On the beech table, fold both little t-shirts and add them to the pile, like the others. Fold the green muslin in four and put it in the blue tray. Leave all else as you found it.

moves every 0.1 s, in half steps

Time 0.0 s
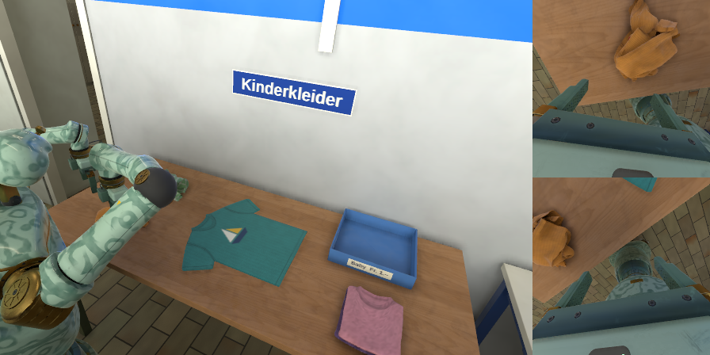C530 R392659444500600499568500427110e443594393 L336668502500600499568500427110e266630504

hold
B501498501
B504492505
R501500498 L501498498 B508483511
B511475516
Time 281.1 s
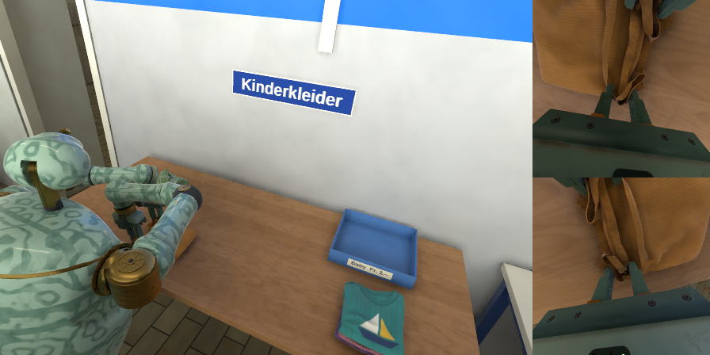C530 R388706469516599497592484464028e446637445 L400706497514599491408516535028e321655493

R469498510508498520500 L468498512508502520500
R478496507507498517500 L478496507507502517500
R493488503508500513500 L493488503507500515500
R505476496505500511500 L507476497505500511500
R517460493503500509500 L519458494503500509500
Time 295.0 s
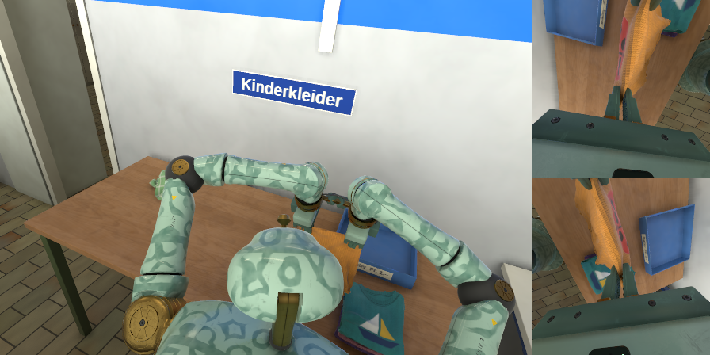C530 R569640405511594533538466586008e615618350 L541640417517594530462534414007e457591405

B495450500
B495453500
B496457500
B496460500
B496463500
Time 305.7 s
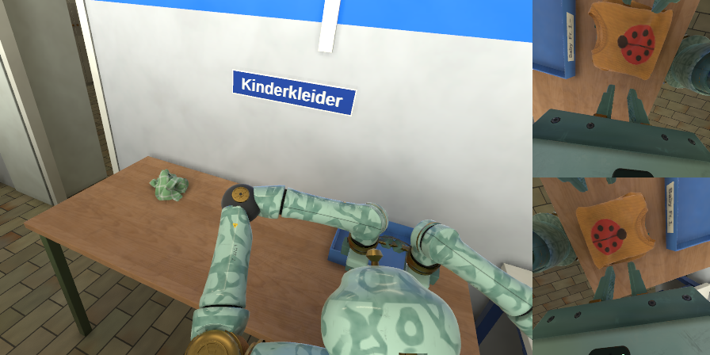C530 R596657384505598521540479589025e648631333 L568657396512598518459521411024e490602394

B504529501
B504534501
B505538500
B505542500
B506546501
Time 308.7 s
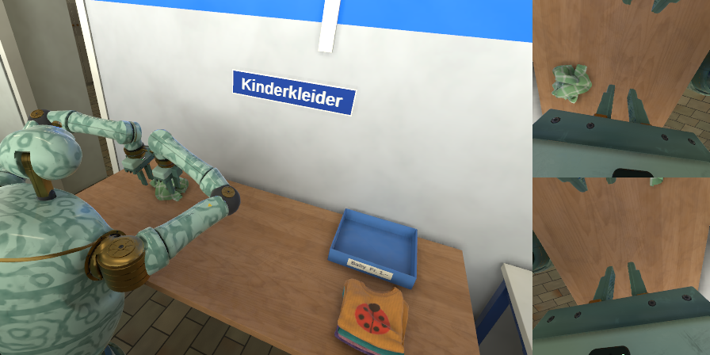C530 R420657488505598521538479590025e474630438 L392657500512598518461521410024e314602496

B507554501
B507551501
B506547500
B505543500
B505540501
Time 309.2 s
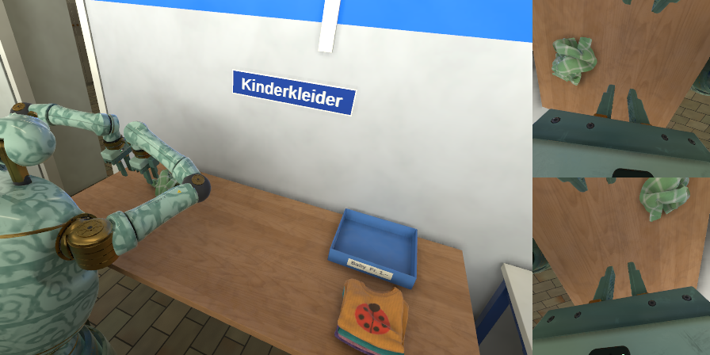C530 R397657502505598521538479590025e450630452 L369657514512598518461521410024e291602510

B504536501
B504531500
B503526500
B503522500
B502518500
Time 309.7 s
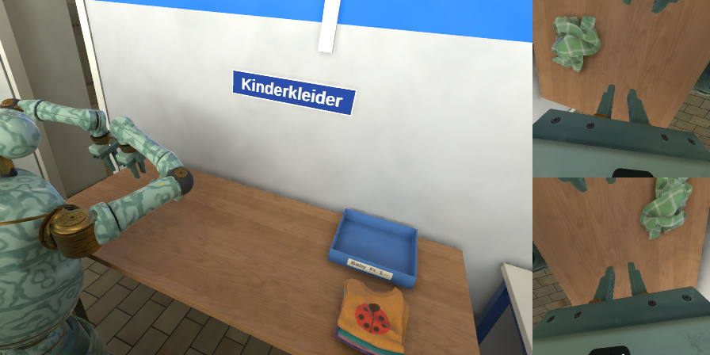C530 R384657509505598521538479590025e436630460 L355657521512598518461521410024e276602518

B502513500
B501508500
hold
hold
hold
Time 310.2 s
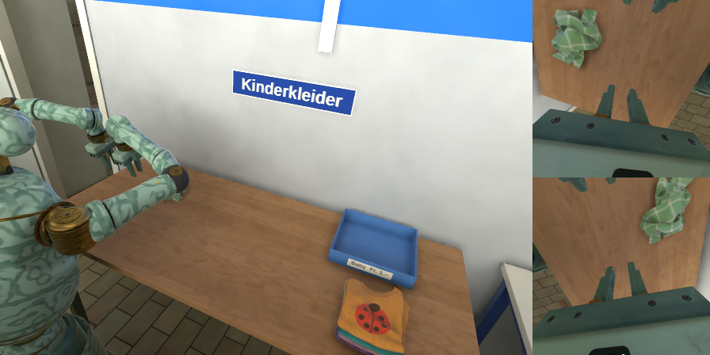C530 R379657512505598521538479590025e432630462 L351657524512598518461521410024e273602520

hold
hold
B501498500
B505491498
B510481496
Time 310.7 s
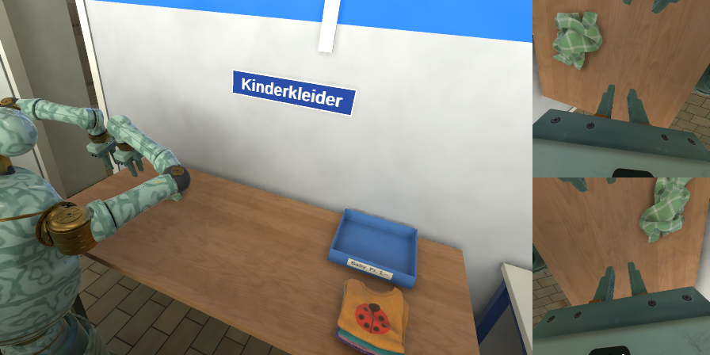C530 R382657512506598521538479590025e434630462 L354657524512598518461521410024e275602520

B513473495
B515469494
B516469494
B514473495
B510481496
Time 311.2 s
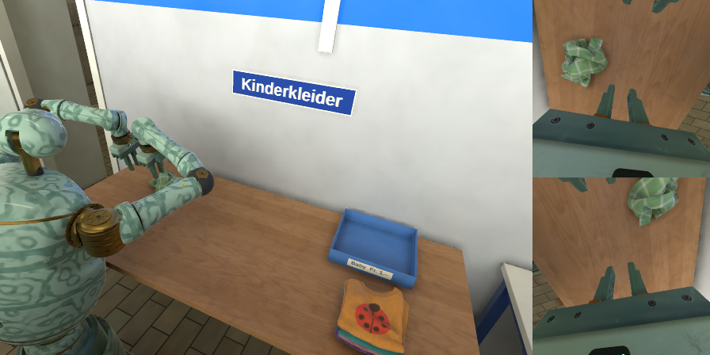C530 R402658512505598520540479589025e453631461 L374657524512598517459521411024e294602522

B505490498
hold
hold
hold
hold
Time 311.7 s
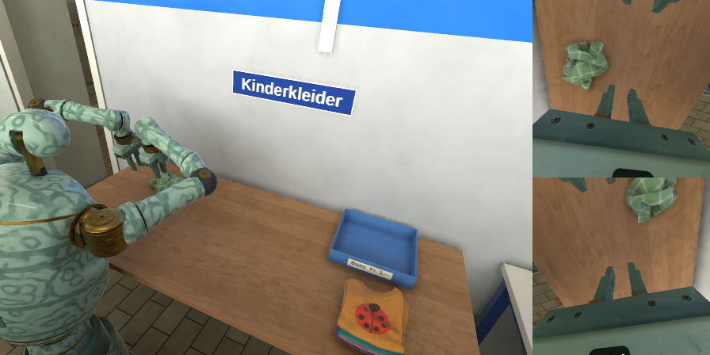C530 R404657511506598520541479589025e456631460 L376657524512598517459521411024e298602522

hold
hold
R530496484501510503500 L483506539499506502508
R562494470501518506500 L467514579498510503500
R574492466503520507500 L462518593498512503500
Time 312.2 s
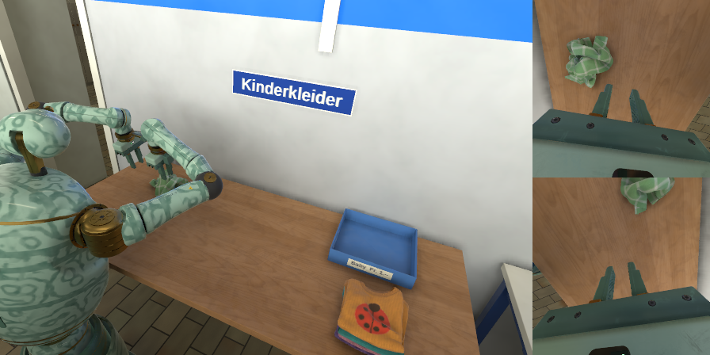C530 R412657508505598521548480585025e461630455 L371659535511598515454519413032e294606524

R574492464503522507500e549506439 L462520590499512502500
R574492464503522507500e546510437 L465522583499512502500
R574492464501522506500e542508436 L470526579499512504500
R576494465501522506500e536500435 L474528572499512504500
R574494466501522506500e532504437 L478528567499512502500
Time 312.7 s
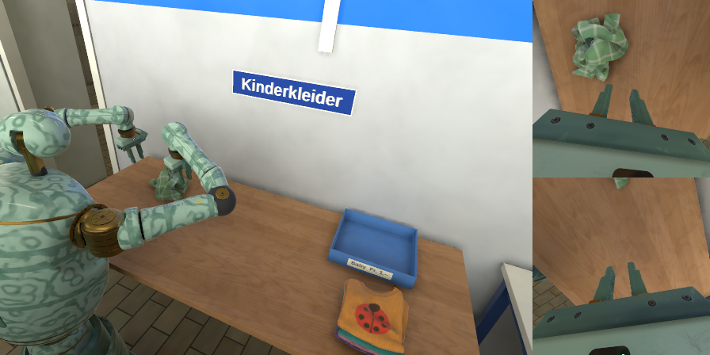C530 R433655499503597523566481573025e473632438 L363666556510599512444516419032e289616528

R573492465501522506500 L482530561499512502500
R573492465500522507500 L488532552501512503500
R573492465503522507500 L495532543501512503500
R574492464503522507500 L498534538499512504500
R574492464501522506500 L501538534499512504500
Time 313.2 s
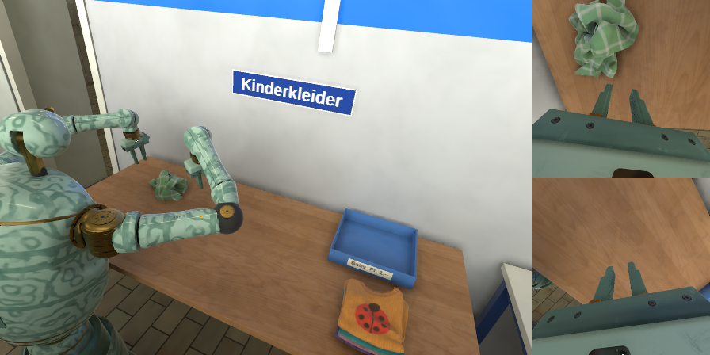C530 R453653489501597524581485557025e480633420 L361676569508599509434512426032e292625530

R573492465501522506500 L503542531499512502500
R573492465501522506500 L503544527499512502500
R573492465501522506500 L505548525501512503500
R573492465503522507500 L504550522499512502500
R574492466503522507500 L505554521499510502500
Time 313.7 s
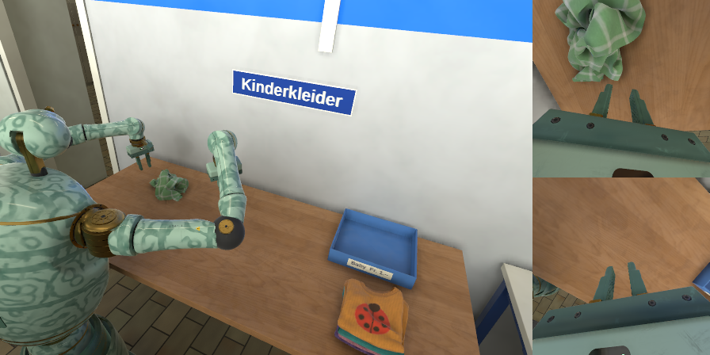C530 R473651481500597525592490539025e482634405 L361689577507600505426509433032e299633530

R573492465501522506500 L503554517
R567492466502520504500 L504552512502502501500
R542494478502512501500 L503534507
R516498491500504500500
hold
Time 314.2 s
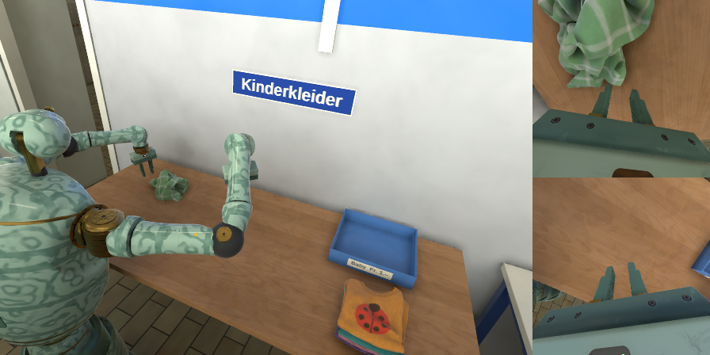C530 R485650475500596526596492528025e481634398 L362698579507600506425509435032e303640530

hold
L498498499
hold
L500510500
L503532502499500502500
L505548503e521520495
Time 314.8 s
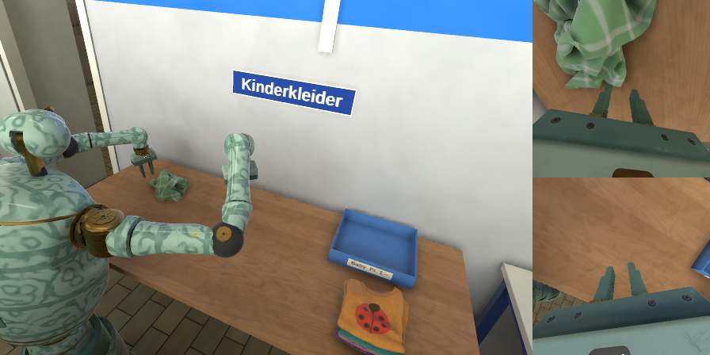C530 R485650475500597526596492528025e481634398 L362701579506600505425508435032e304641530

L505552503499500502500e521522495
L503548502e519524494
L504542501
L503530499
L500520500
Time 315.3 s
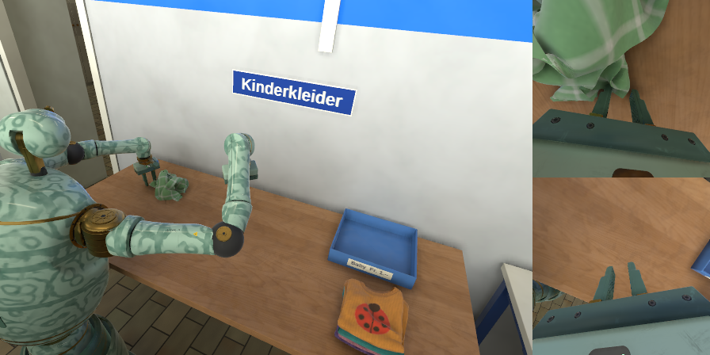C530 R485650475500597526596492528025e481634398 L364714580505600505425507435032e309647528

L500510500
hold
hold
hold
L502502501500500500492
L503502502
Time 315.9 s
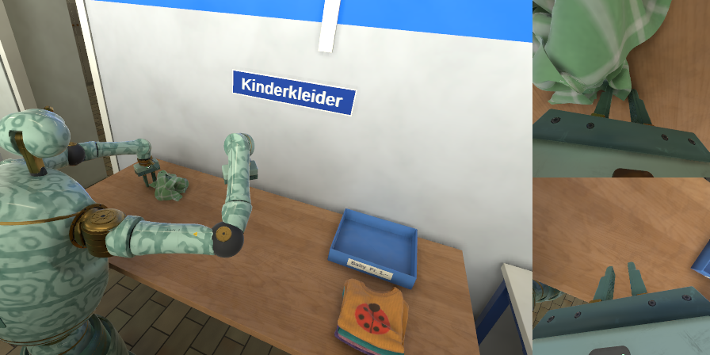C530 R485650475500597526596492528025e481634398 L364715580505600505425507435024e310648528

L505502503500500500492
L505502503500500500492
L503502502501500498492
L502500501501500498493
L498500499500500500495
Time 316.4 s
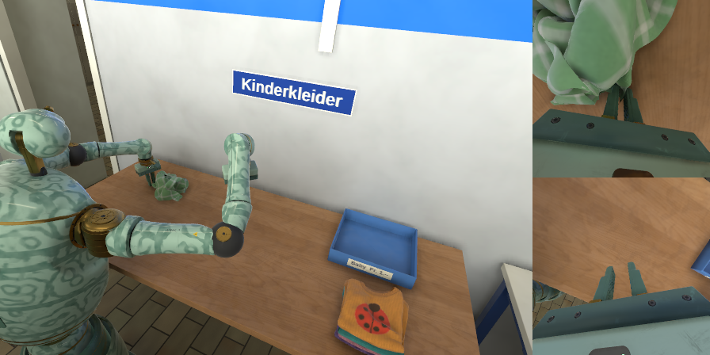C530 R485650475500597526596492528025e481634398 L365715581505600505425507435007e311648528

L498502499500500500496
L500502500500500500497
hold
L499502497500500500497
hold
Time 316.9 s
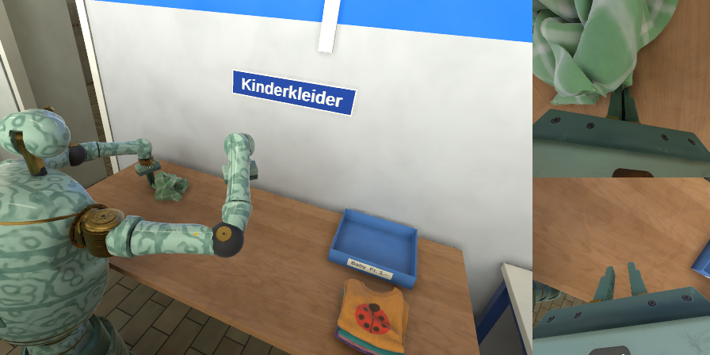C530 R485650475500597526596492528025e481634398 L365715581506600505425508435002e311648528

hold
L498478496501496498500
L494454491501494496500
L492438490502494494500
L494434488502494494500
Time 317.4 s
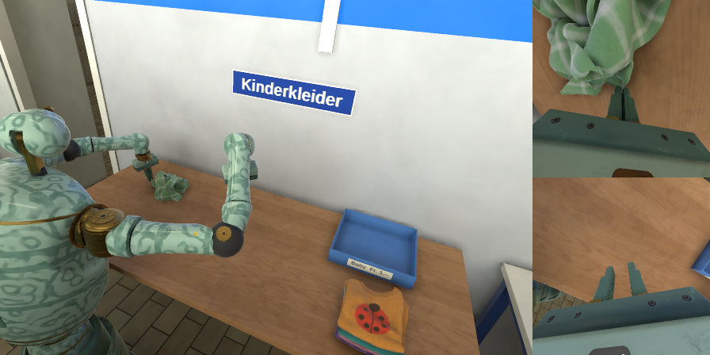C530 R485650475500597526596492528025e481634398 L364705579509599507428511432002e304644529

L496428485505494493500e458456508
L500420483506494492500
R498498499 L504412481505494489500
L508404478506494487500
L514398476507494486500
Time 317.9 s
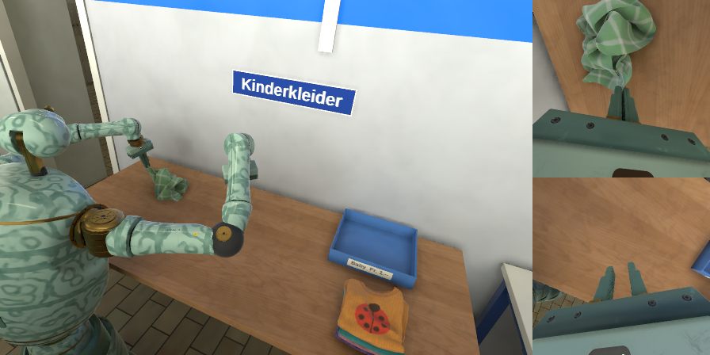C530 R485650475500597526596492528025e481634398 L365682574518597515433523429002e294632530

L517396473509496484500
L519396472509496484500
L520394470509496484500e482448490
L522398469509498484500e484450489
L523400467510500482500e488456489
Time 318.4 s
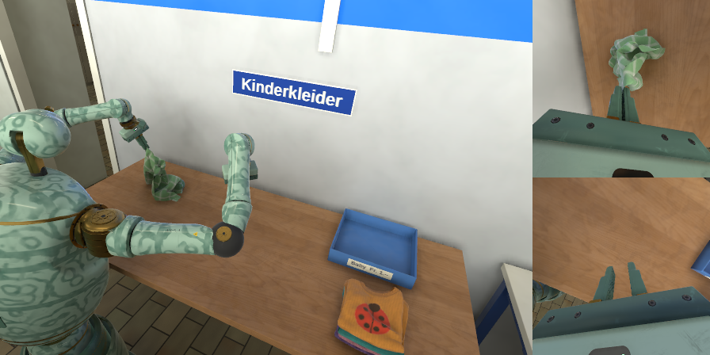C530 R485650475500597526596492528025e481634398 L370657568530593523440537429002e288619528

Re501506503 L523402467509500484500
L523402467509500484500
L526406467509500484500
L529404464508502481500
L531404463508502481500
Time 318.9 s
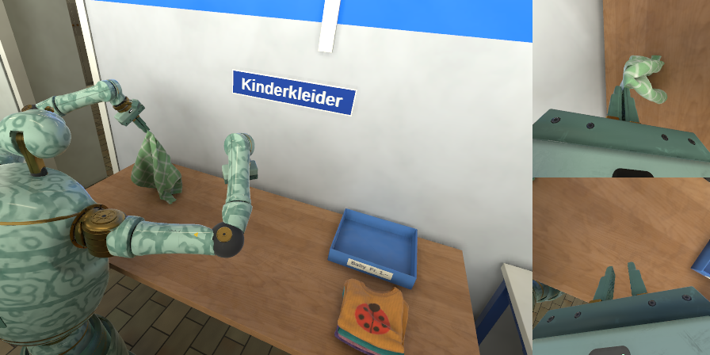C530 R485650475500597526596492528025e482634399 L378628558545584531447553434002e287609525

L532404461507502483500
L535406461507502483500
L537410457508502481500e515460481
L537412457508502481500e516460480
L535416456507502483500
